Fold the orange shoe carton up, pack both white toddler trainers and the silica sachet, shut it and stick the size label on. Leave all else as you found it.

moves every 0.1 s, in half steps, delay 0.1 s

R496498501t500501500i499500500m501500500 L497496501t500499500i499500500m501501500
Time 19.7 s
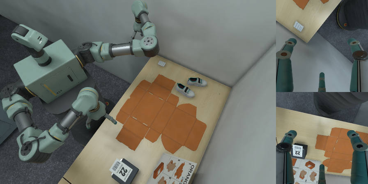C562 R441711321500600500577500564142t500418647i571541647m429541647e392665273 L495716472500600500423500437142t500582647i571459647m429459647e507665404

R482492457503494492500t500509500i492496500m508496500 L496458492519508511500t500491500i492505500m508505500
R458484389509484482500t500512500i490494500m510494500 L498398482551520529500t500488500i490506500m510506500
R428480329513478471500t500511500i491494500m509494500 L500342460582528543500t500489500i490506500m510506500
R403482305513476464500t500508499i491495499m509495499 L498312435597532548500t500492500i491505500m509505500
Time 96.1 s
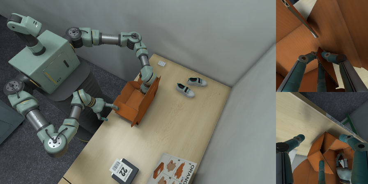C562 R443754349556583496539478589105t500440647i552530646m446530647e400691284 L504768387495600506552497586000t500507645i505493646m496494644e484700449

R555502496509496503500m502501500
R560494481516496514500
R558488476516496521500m502502500
R549488477514498520500
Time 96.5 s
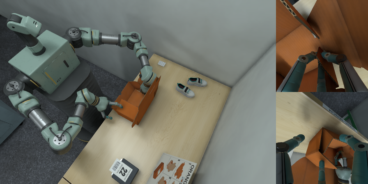C562 R451756350558582498538475589105t500440647i552530646m447530646e401693285 L504768387495600506552497586000t500507645i505493646m496494644e484700449

R543488482513498516500
R542496485515496505500i499501501
R540502489517492495500
R529504496m500499500
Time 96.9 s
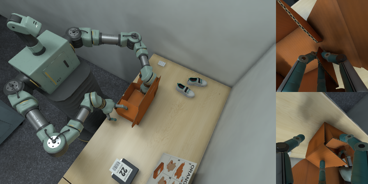C562 R459754347550586507538470587106t500440647i554530646m448531646e398691281 L504768387495600506552497586000t500507645i505493646m496494644e484700449

R518502498506496494500
Ri497500500
Ri496500500
Rm499499501
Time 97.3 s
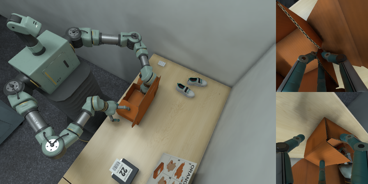C562 R461754347552584512535465587106t500440647i554530647m448531646e396693280 L504768387495600506552497586000t500507645i505493646m496494644e484700449

hold
Rt500503500i498501500m503498500
R501500504499504502500t500511500i499501500m510495500
R501500509497506503500t500511500
R502498513494508504500t500509500i499501500m510494500
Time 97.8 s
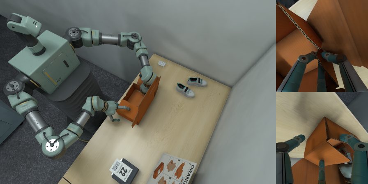C562 R461754347552584512536466587099t500446647i554530646m451528647e397693281 L504768387495600506552497586000t500507645i505493646m496494644e484700449

R502498518494508504500t500505500m504498500
R502498518494510506500m504498500
R502500518494510506500t500493500i496498501
R502498518494510506500t500501500i485492500m514493498
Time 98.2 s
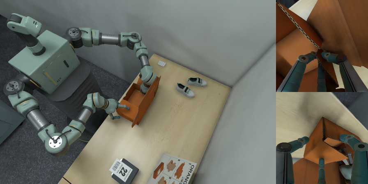C562 R461754349551586506541469586090t500452647i553531646m456524647e402690285 L504768387495600506552497586000t500507645i505493646m496494644e484700449

R502498518494508504500t500511498i473485497m525487494
R503498516494508504500t500523496i465481493m533482489
R502500513494506506500t500516497i475487495m523488493
R504504506492490510500t500497501i501501501m490507504
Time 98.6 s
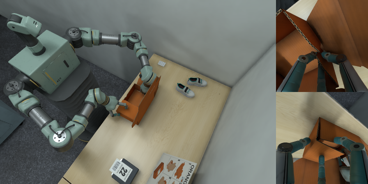C562 R461754352549587502545473585058t500460645i536520646m473514643e405688288 L504768387495600506552497586000t500507645i505493646m496494644e484700449

R508506501493468514500t500499502i500501501m481512508
R510512495491446518500m477515508e491506490
R510516491489436524500t500499501m494505504e490506488
R507522492486438531500t500506498i491496498m517491496
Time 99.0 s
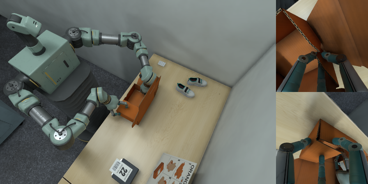C562 R462755352541591505531481593067t500459647i535520647m463521647e406687289 L504768387495600506552497586000t500507645i505493646m496494644e484700449

R506526494483446536500t500516495i479488493m528484491
R501528498483462534500t500524492i470482487m537480483
R499528497485476529500t500522493i474482488m525486489
R497530497487488519500t500519494i479480490m509494497
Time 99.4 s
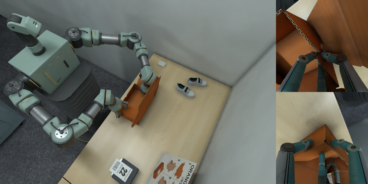C562 R461758352522597506506493600038t500467645i525520644m487508639e410685293 L504768387495600506552497586000t500506645i505493646m495494645e484700449

R498528493486496510500t500517494i483478490m496500504
R496532494484502503500t500514495i484483492m506496497
R496532494484506496500t500513495i484483492m508496496
R493530495479510492500t500513496m511494494
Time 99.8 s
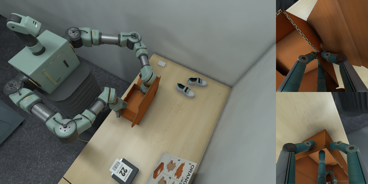C562 R460760352516599500503499600030t500471643i519518641m488507640e412684296 L504768387495600506552497586000t500506645i505493646m495494645e484700449

R493530495479516488500t500512496
R491526495481518482500i488486495
R491524495489520477500i488488495m506496496
R488522491500520472500m506495496
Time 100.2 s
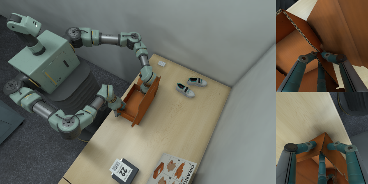C562 R458763352521597488510509599022t500475642i516514640m492506638e415682301 L504768387495600506552497586000t500506645i505493646m495494645e484700449

R488520487510520472500i489490496
R490516486512514479500i490492496
Rm508493495
Rt500505498
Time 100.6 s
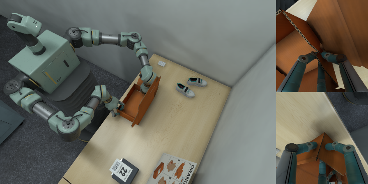C562 R456765352535593489521504598019t500478641i514511640m490508639e413685297 L504768387495600506552497586000t500506645i505493646m496494645e484700449

R500512489m509492494
R500512489498502499500
hold
hold
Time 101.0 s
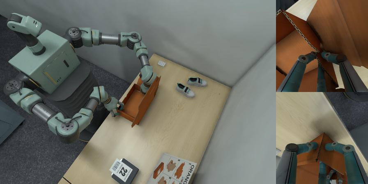C562 R456765352537593490522502598018t500479641i513511640m490509640e412686296 L504768387495600506552497586000t500506645i505493646m496494645e484700449

hold
L501500498500500500500
hold
hold
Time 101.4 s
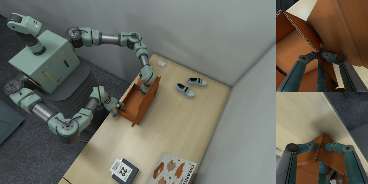C562 R457765351537592489522503597016t500478641i511509638m491508639e412686296 L505767387495600506552498586000t500507645i505493646m495494645e484699449

Ri494495497
hold
hold
L496496499i474519476
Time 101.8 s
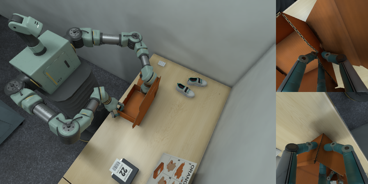C562 R457766351537592489522503597016t500478641i511508638m491508639e412686296 L505767387495600506552498586000t500507646i505493646m495494645e484699449

Li475519476m524517478
Li476519476m523517478
hold
Lt500484491i485513486m514512487
Lt500496498i499503497m501503497
Lt500501500i505499500m495500500
Lt500502500i507499501m493499501
Lt500503500i507499501m493499501
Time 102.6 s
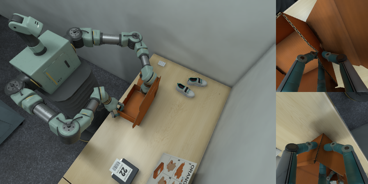C562 R457766351537592489522503597016t500478641i511508638m491508639e412686296 L505767387495600506552498586003t500509646i507492645m493493644e484699449

Lt500505500i508498501m493498501
Lt500514500i513495501m489495501
Li510496501m491496501
Lt500508500i507498500
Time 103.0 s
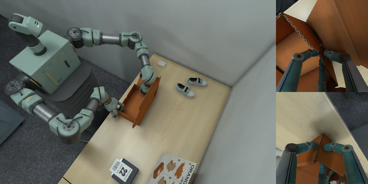C562 R457766351537592489522503597016t500478641i511508638m491508639e412686296 L505767387495600506552498586022t500518646i517489646m483491646e484699449

Li502500500m498499501
L497488501502500501500i500501500
L494462504504500501500
L492430504502500501500t500495500i496502500m504502500
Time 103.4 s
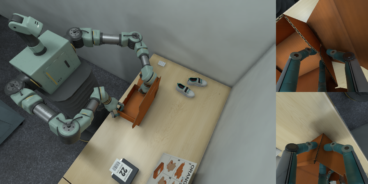C562 R457766351537592489522503597016t500478641i511508638m491508639e412686296 L505766387494600506552497586031t500523646i521488647m479489647e484699449

L488398498497500501500
L476390483486498503500i496502500m505502500
L452410451464496510500t500496500i495502500m505502500
L430438423443494516500i495502500
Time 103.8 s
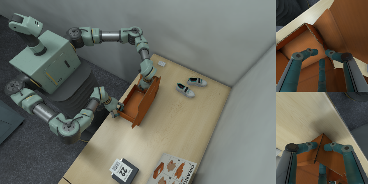C562 R457766351537592489522503597016t500478641i511508638m491508639e412686296 L501749384493600499551505586021t500518646i517490647m484491647e485689452

L413458405429494519500t500497499i496502498m504502498
L412468396427494520500t500499500i499501500m501501500
L421480384436496519500t500497499i497502498m504502498
L431490375446498519500t500494498i492504497m508505497
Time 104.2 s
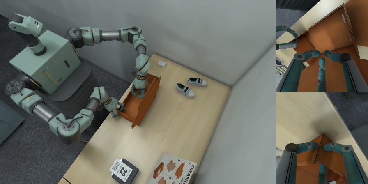C562 R457766351537592489522503597016t500478641i511508638m491508639e412686296 L489744369484592465546538580015t500515646i514492646m487492646e484695458

L436500366455500518500t500501501i500500501m500500501
L436506366460500515500t500502501
L433516367467500514500
L436520383475498510500
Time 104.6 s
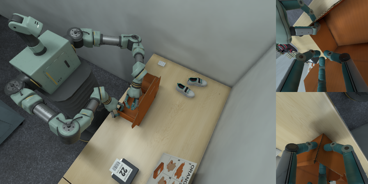C562 R457766351537592489522503597016t500478641i511508638m491508639e412686296 L476744344474577441541564566013t500515646i513493647m488493647e482708447

L454516422485498507500m499499500
hold
L491500488496500501500
hold
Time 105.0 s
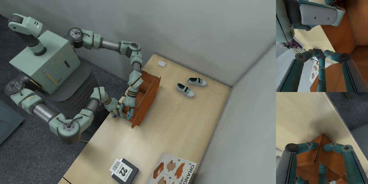C562 R457766351537592489522503597016t500478641i511508638m491508639e412686296 L471746334472572436538569562014t500515646i513492647m487492647e481713441

hold
L501506496
L505516491
L508522490
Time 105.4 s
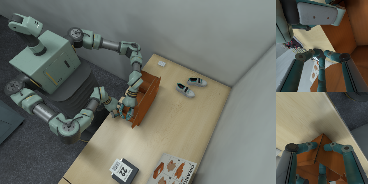C562 R457766351537592489522503597016t500478641i511508638m491508639e412686296 L471747334472572436538569561014t500515646i513492647m487492647e481714441

L508524490503498499500
R496504494 L506520496
R495504492 L504516499
R493504491 L502514505500500500500
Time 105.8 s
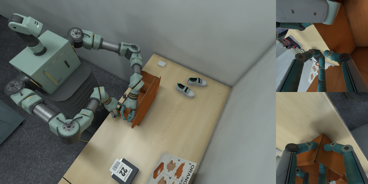C562 R457766351537592489522503597016t500478641i510508638m491508639e412686296 L473751333473572436538569562013t500513646i513492647m487492647e480716439

R493504489 L502514505t500503501
L502512505t500505502
Lt500508504
Lt500510505
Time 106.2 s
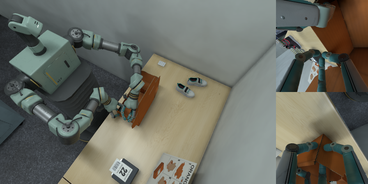C562 R456766350537592489522503597015t500479641i510508638m491508639e411686296 L473752333473572436538569561010t500508643i513492647m487492647e480716440

Ri496495498 Lt500512505
Lt500514505
Lt500515506
L498502499t500516506
L497498497t500517506
